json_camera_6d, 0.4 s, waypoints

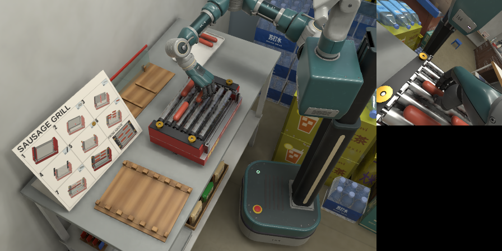R 61 -138 1457, -1 60 80, 91 33 -24, 17, tips 14 31 124, 21 63 125, 4 62 125, -13 61 122, -27 61 110. Base. Camera 1196, 1 -61 -79
{"arm": {"position": [0.061, -0.138, 1.457], "rotation": [0.412, -0.724, 0.554, 0.911, 0.333, -0.243], "gripper": 0.017, "thumb": [0.014, 0.031, 0.124], "index": [0.021, 0.063, 0.125], "middle": [0.004, 0.062, 0.125], "ring": [-0.013, 0.061, 0.122], "little": [-0.027, 0.061, 0.110]}, "base": [0.000, 0.000, 0.000]}

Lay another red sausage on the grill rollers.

{"arm": {"position": [0.061, -0.137, 1.459], "rotation": [0.412, -0.724, 0.554, 0.911, 0.333, -0.243], "gripper": 0.019, "thumb": [0.014, 0.030, 0.124], "index": [0.021, 0.065, 0.125], "middle": [0.004, 0.064, 0.125], "ring": [-0.013, 0.062, 0.122], "little": [-0.027, 0.063, 0.110]}, "base": [0.000, 0.000, 0.000]}
